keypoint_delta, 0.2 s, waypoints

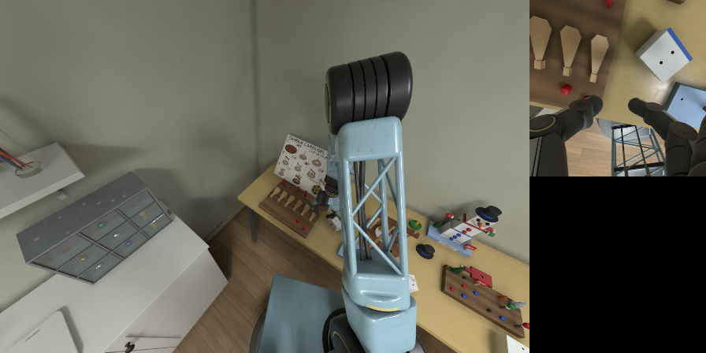R 309 815 485, 3 100 -2, 90 -3 -44, 34, tips 0 -33 175, 30 122 159, 0 25 178, -30 124 157. Base. Camera 1759, 0 74 68, 100 0 0

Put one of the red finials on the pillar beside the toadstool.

R461516508506499500495500499t500503500i500503497m500503500r500501500 B500500500
